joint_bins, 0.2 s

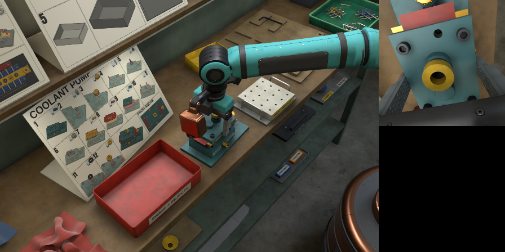R joints -24 17 82 0 82 -53, 762 315 83, -1 0 -100, -97 22 1, 88. Camera 455 1112 961, 30 -63 -72, -90 -43 -1

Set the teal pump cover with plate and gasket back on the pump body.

128 128 130 128 126 128 180
